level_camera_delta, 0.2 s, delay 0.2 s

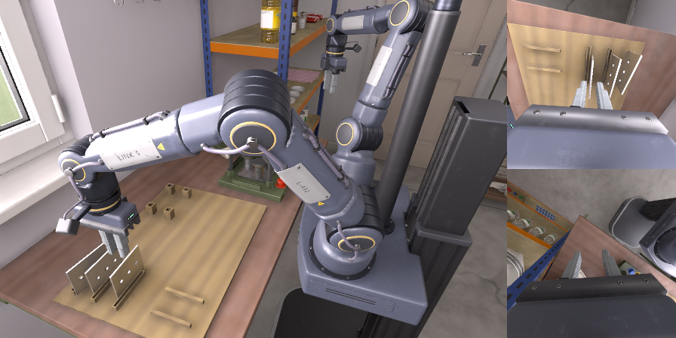R 301 368 1160, 0 100 0, 29 0 -96, 40. L -278 496 449, 0 100 0, -96 0 30, 18. Base. Camera 1482, 1 54 84, 100 -2 0

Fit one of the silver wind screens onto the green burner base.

R500500500 L497514496499501501500 B500500500
